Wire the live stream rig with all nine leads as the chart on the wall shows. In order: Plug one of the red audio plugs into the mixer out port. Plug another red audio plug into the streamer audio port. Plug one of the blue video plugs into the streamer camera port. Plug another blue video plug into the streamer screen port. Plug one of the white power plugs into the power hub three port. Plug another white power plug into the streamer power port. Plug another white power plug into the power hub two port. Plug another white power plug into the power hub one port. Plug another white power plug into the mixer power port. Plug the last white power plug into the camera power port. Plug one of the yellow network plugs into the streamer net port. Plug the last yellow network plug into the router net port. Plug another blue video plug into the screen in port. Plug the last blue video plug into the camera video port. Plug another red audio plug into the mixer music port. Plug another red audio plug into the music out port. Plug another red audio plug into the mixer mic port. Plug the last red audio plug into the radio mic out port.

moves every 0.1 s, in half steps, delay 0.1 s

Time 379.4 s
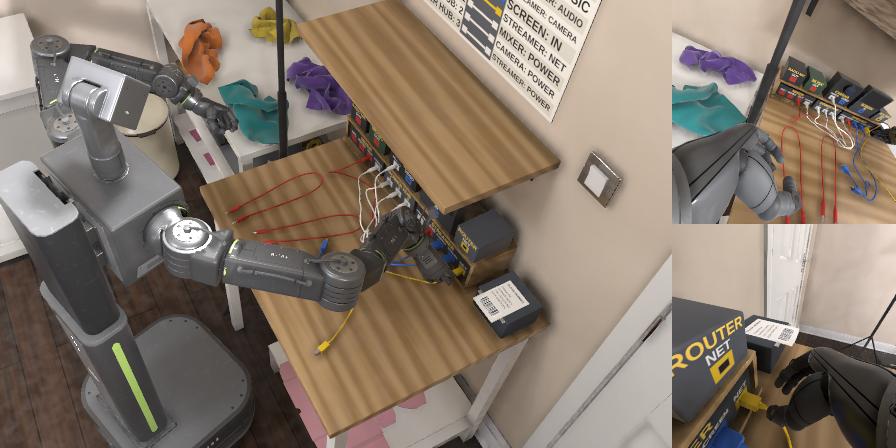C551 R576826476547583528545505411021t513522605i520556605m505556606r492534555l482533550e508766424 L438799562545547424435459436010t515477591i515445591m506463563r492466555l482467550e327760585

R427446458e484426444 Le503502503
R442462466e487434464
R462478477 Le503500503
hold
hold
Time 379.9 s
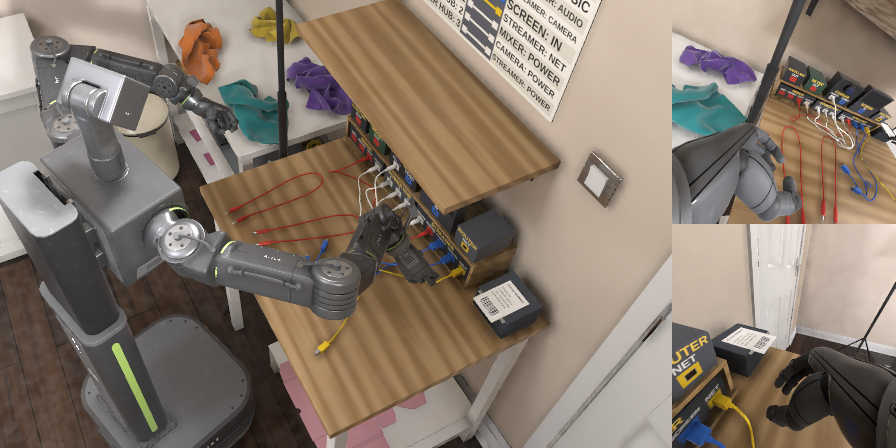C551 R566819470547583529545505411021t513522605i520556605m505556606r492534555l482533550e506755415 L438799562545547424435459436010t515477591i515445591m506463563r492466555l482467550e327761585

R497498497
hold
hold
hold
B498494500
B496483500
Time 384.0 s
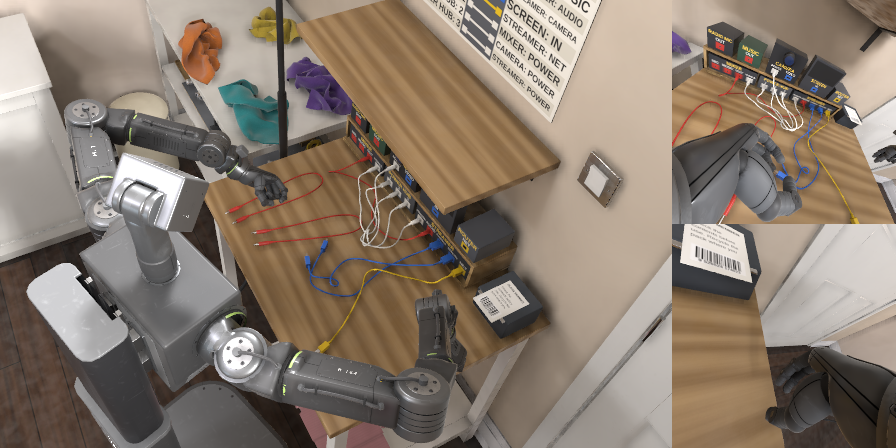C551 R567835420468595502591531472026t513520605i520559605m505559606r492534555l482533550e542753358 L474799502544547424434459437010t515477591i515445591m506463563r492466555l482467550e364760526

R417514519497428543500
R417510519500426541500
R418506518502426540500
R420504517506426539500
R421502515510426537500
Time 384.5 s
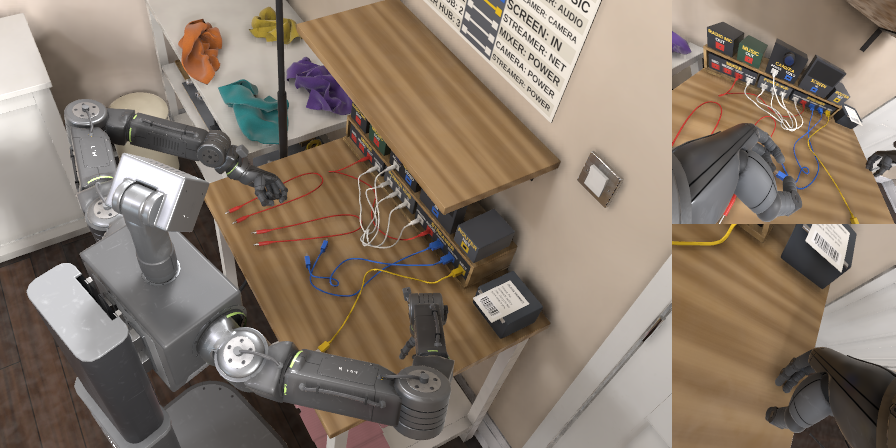C551 R551837423448583479582556516026t513520605i520559605m505559606r492534555l482533550e542754360 L474799502544547424434459437010t515477591i515445591m506463563r492466555l482467550e364760526

R423498514511426536500
R425496513515426535500
R425494513517428534500
R428492514521428532500
R429490513524428531500
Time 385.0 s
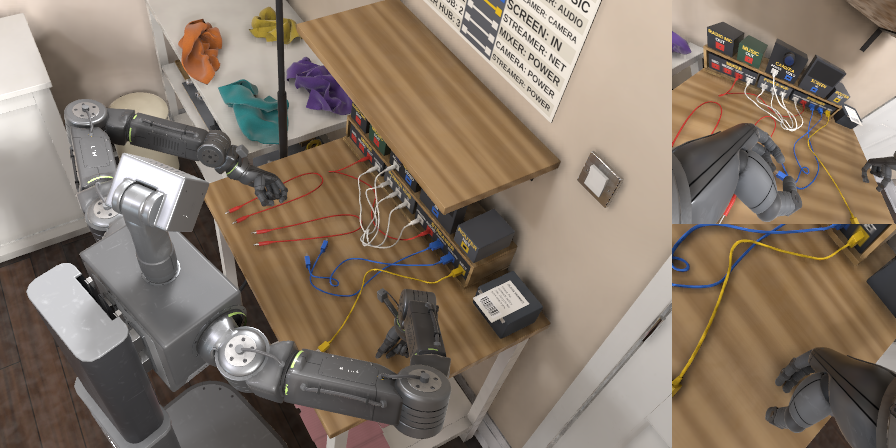C551 R536836425445573459549568555026t513520605i520559605m505559606r492534555l482533550e543757361 L474799502544547424434459437010t515477591i515445591m506463563r492466555l482467550e364760526

R431488512529428531500
R433486512531428532500
R435484511535428531500
R436482513537430530500
R438482512541432528500
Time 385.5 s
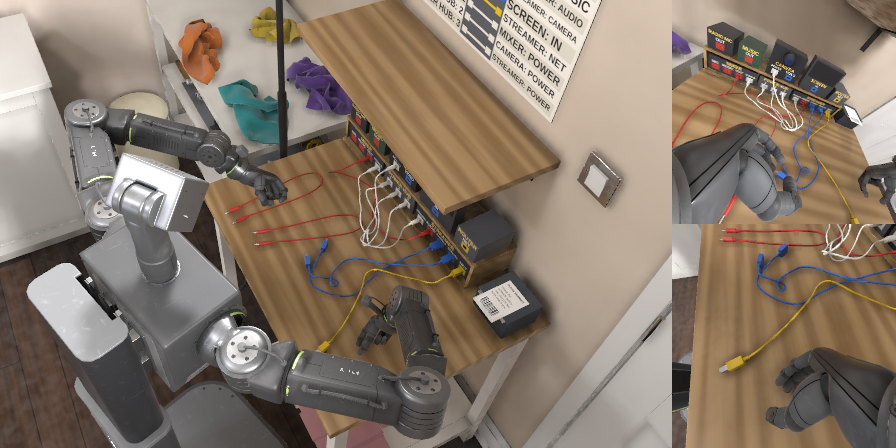C551 R523834427454572448501559581026t513520605i520559605m505559606r492534555l482533550e543760362 L474799502544547424434459437010t515477591i515445591m506463563r492466555l482467550e364760526

R438482514544434527500
R440480513546436526500
R443480514548438525500e501514508
R444478516552440523500
R446480517553444523500
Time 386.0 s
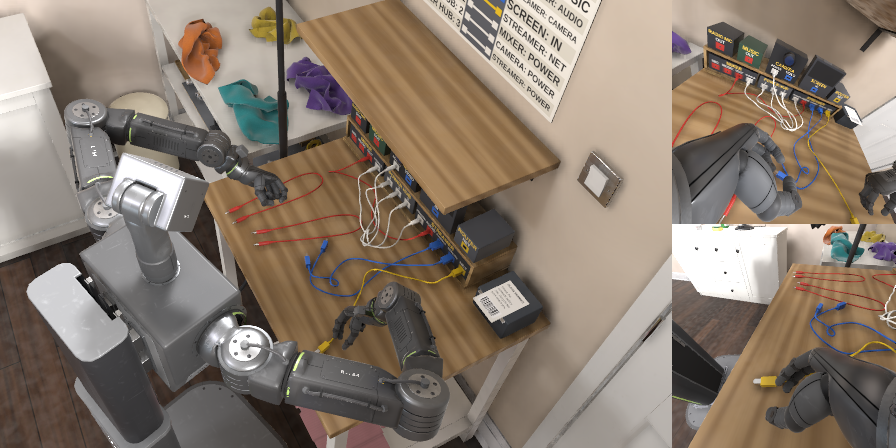C551 R512830430463580453456529585026t513520605i520559605m505559606r492534555l482533550e543763362 L474799502544547424434459437010t515477591i515445591m506463563r492466555l482467550e364760526

R452490514550450520500
R459504511542458517500
R470524506532470512500
R482540504519482509500
R492544501
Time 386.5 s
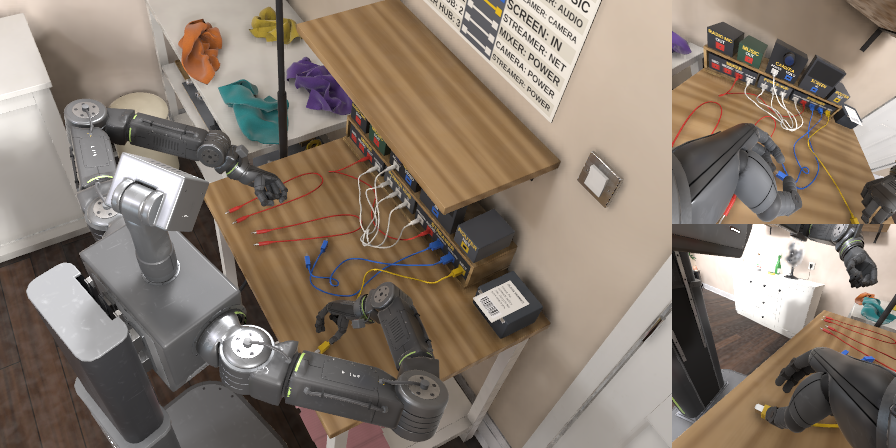C551 R505832433465587466433502574026t513520605i520559605m505559606r492534555l482533550e543768364 L474799502544547424434459437010t515477591i515445591m506463563r492466555l482467550e364760526

R496538500
R497524499502498499500
hold
hold
R499502498
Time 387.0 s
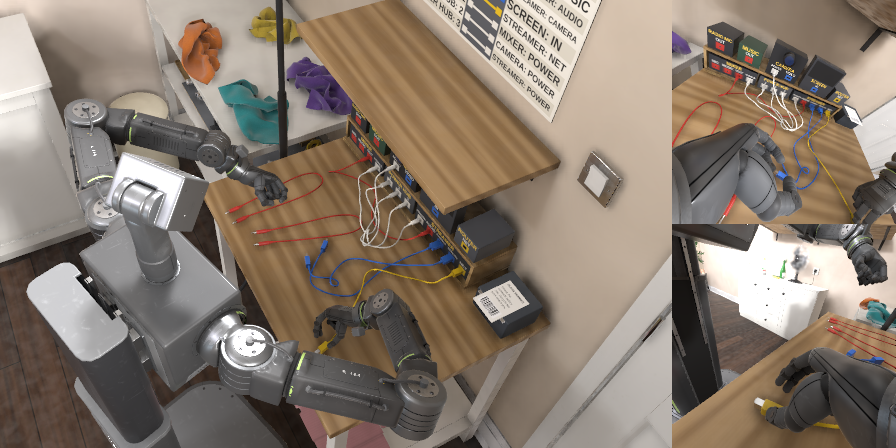C551 R505837433465587467431500573026t513520605i520559605m505559606r492534555l482533550e543770365 L474799502544547424434459437010t515477591i515445591m506463563r492466555l482467550e364760526

hold
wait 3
R499506498e500512500 Le500510500
R499516498
R499524498
R499528498
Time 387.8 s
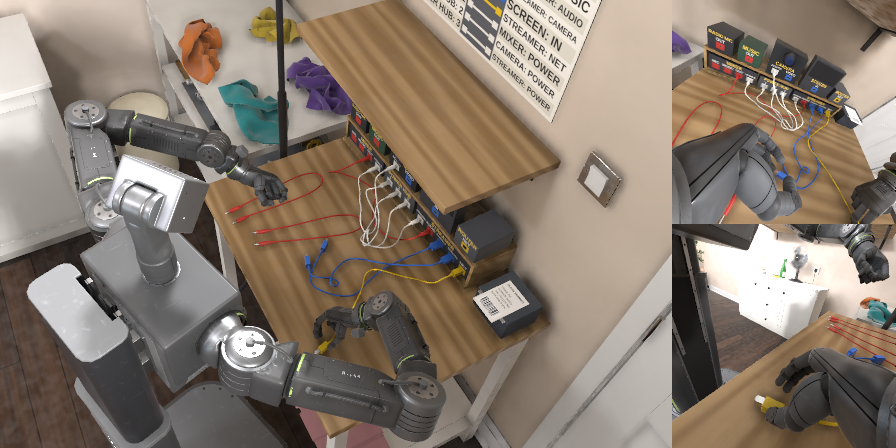C551 R505839433465587467431500573026t513520605i520559605m505559606r492534555l482533550e543772365 L474799502544547424434459437010t515477591i515445591m506463563r492466555l482467550e364761525

R499526498
R499522498
hold
R499506498
hold
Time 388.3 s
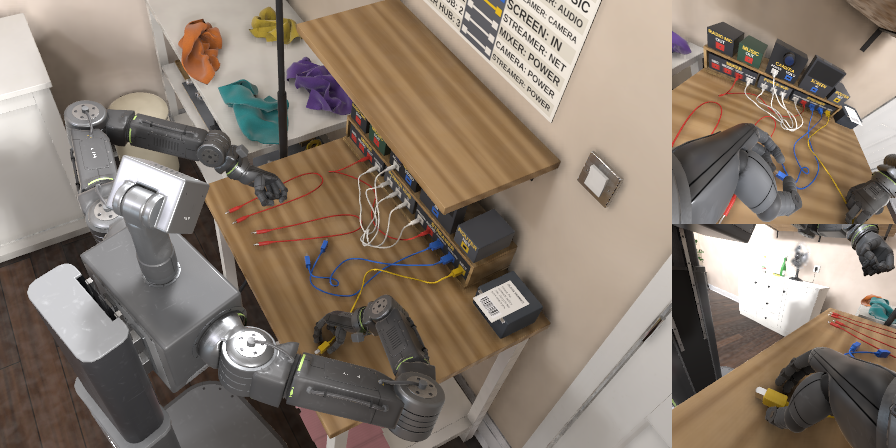C551 R505843433465587467431500573026t513520605i520559605m505559606r492534555l482533550e543774366 L474799502544547424434459437010t515477591i515445591m506463563r492466555l482467550e364761525

R499500498
hold
Rm500500499
hold
hold
R499500498
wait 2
Rt500506500i500495500m500496501
hold
Rt500506499i500495500m500496500
Rt500506500i500495500m500494500
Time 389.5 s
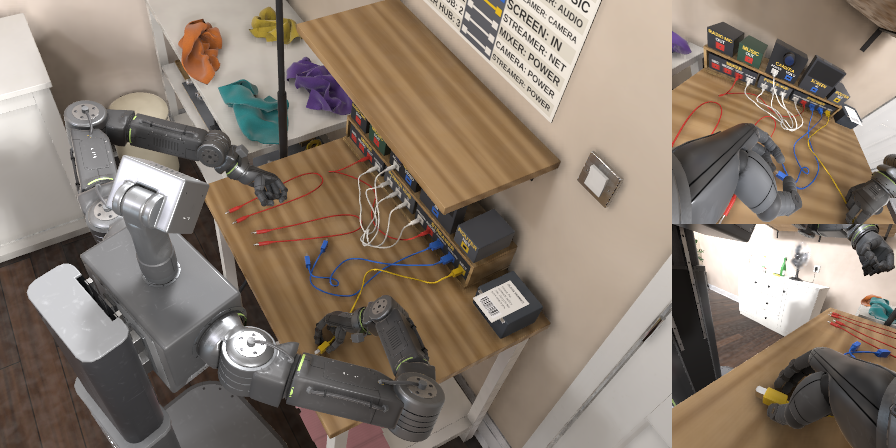C551 R505843433465587467431500573017t513526605i520554605m505556606r492534555l482533550e543774366 L474799502544547424434459437010t515477591i515445591m506463563r492466555l482467550e364761525

Rt500505500i500495500m500494500
Rt500502500i500494500m500495500
Rt500503499i499498499m500499499
Rt501509497i499496498m499497498r500500499
Rt502515495i499495498m499495498r500500497l501500498
